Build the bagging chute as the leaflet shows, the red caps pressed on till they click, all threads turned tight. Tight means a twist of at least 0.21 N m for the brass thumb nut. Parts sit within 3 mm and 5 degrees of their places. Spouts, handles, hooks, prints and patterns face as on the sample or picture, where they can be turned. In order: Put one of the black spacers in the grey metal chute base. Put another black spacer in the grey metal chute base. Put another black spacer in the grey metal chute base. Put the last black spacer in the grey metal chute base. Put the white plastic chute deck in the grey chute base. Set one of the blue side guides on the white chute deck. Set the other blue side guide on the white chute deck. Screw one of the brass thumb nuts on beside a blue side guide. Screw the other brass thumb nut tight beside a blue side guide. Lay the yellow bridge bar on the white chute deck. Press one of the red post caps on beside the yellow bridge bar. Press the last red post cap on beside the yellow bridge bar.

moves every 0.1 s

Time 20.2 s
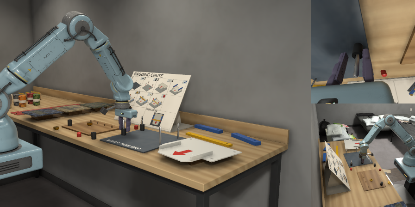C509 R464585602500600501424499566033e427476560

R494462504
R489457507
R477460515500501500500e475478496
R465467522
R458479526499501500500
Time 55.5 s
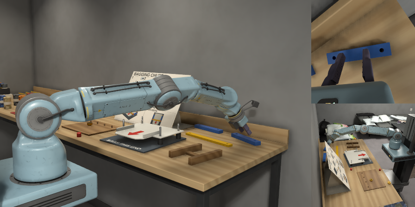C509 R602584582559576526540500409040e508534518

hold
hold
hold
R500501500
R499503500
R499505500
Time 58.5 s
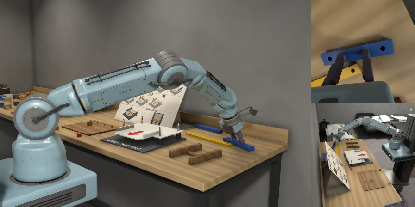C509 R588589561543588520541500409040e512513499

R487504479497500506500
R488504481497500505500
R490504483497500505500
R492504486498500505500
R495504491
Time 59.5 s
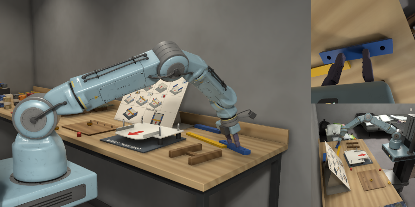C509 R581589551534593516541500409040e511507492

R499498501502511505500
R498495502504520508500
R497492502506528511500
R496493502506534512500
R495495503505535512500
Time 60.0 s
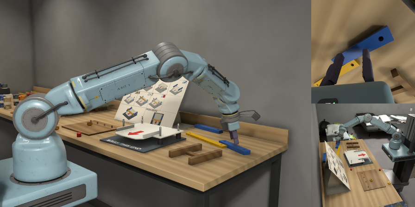C509 R580586551526596512506511401043e511508495

R494496504504534511500
R495496502503535511500
R494498503502536511500
R493499505501536510500
R494501504499534509500
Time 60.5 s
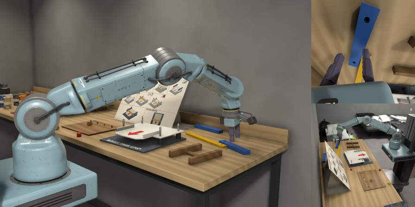C509 R577585553509599505436510424043e510512503

R495503503498532508500
R496505502498526507500
R498504501499519505500
R499502500499510502500
hold
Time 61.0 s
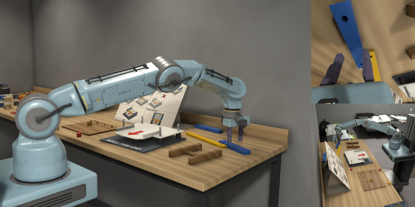C509 R575586554500600501410500457043e509518509

R500500500500501500500
hold
hold
R501506499
R502513499
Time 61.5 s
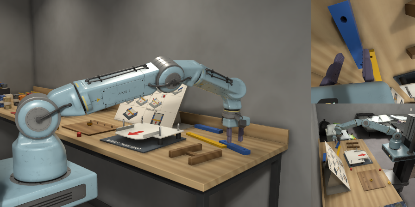C509 R575587554500600501409500458043e510518509

R502516500
R501513500
R500508500
hold
R500501500
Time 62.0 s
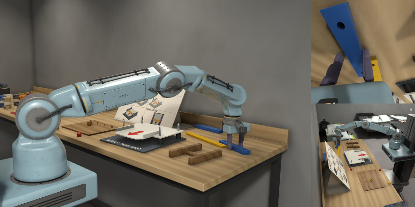C509 R576593554499600501409500458043e510522509

hold
R500500500499500499460
R500500500499500499460
R500500500500500500460
R500500500
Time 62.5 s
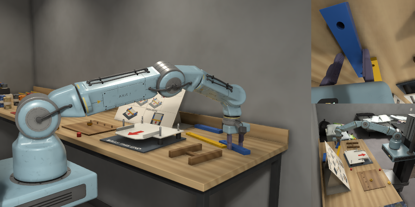C509 R575593554500600500409500458043e510522510

hold
hold
R500500500500500500460
hold
hold
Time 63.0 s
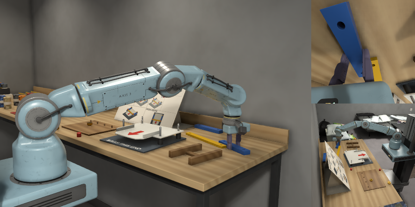C509 R575593554500600500409500458029e510522510

hold
hold
hold
R499490500500501500500
R495479502500504500500
R485472506500510500500e493471495
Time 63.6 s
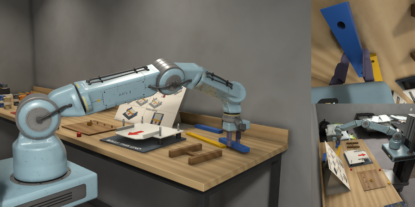C509 R575588554500600500408500460029e509518509

R474473510500515500500
R469475511500517500500
R466478513500517500500
R467483513500518500500
R468484512500518501500
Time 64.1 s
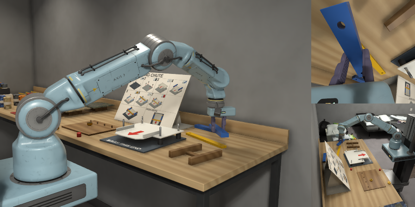C509 R559576560501600500400501490029e502499509

R468485512500518501500
R468487512500518500500
R468488513500518500500
R468488513500518500500
R467489513500518500500
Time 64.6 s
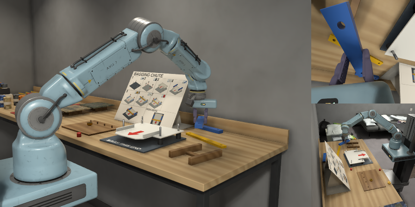C509 R541569567500600501403500524029e491486512

R466490513500518500500
R466491513500517501500
R465492513500517501500
R463495514500517500500
R464499514499516500500e481490509
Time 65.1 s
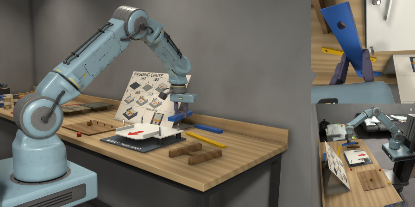C509 R522565574500600501416500554029e480476516

R473504510499512500500
R483508507500509500500
R492507503
R498504501
hold
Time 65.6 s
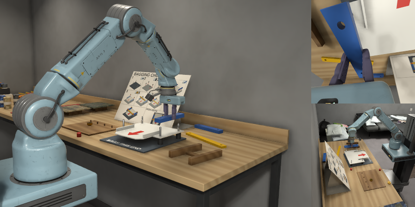C509 R514568577500600500424500565029e476475519

hold
R500500500
hold
R500501500
R499505500
R499509500
R500510500500501501500
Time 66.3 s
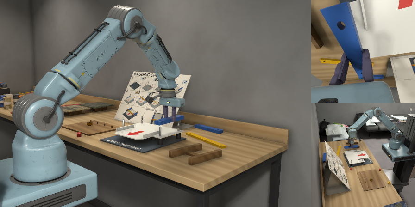C509 R513571578500600500424500565029e476476519

R500510500
R500509500
R500508500
R500507500
R500505500
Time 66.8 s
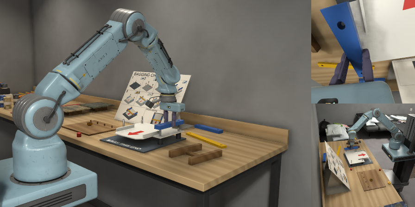C509 R513575578499600500425499566029e478478521

R500503500
hold
hold
hold
R500505500
R500511500501499500500
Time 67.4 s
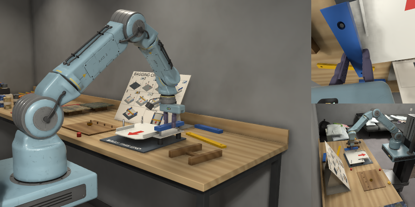C509 R513576578499600500425499566029e479479521

R500513500
R500511500
R500510500
R500508500
R500504500
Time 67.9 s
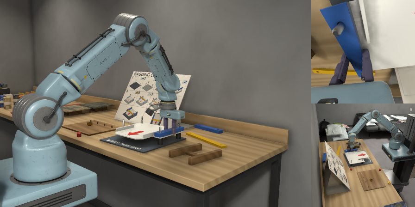C509 R514582578499600501424499565029e480482522

hold
hold
R500501500500500500513
hold
hold
hold
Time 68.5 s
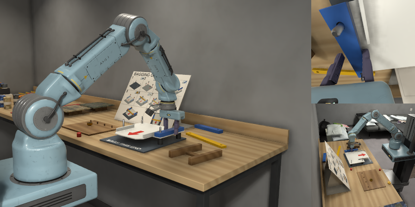C509 R513583578500600501424499565042e480482523

hold
hold
R500489502501496499500
R502478504502489497500
R510473511503478494500
R519476518504469492500
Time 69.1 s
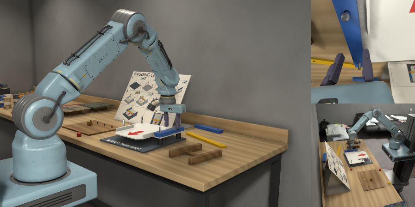C509 R515575580504600504414501551042e479479521

R525483523503464490500
R527489523503463488500
R527495525502464488500
R526498523501465487500
R526500524499464485500
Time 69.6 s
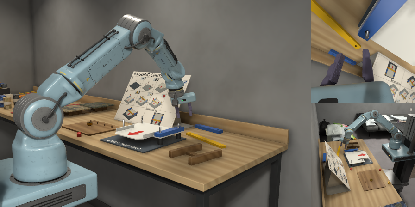C509 R529570592518597515403520487042e484485521

R526501523498464484500
R525503523497464484500
R525504522497465484500
R525505523496466483500
R525506522494467481500
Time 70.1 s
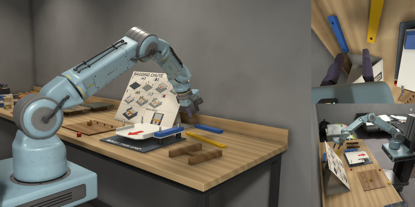C509 R543571605533591527442542430042e489495525

R523506522493467480500
R524507523492467480500
R525509523491469479500
R525509523490470478500
R525510523489470478500
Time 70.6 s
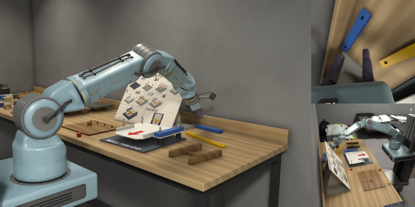C509 R556574617547580537508538408042e493509532

R526513523489471478500
R525515523488473477500
R522517522488476478500
R515517516491482483500
R510515508494488488500
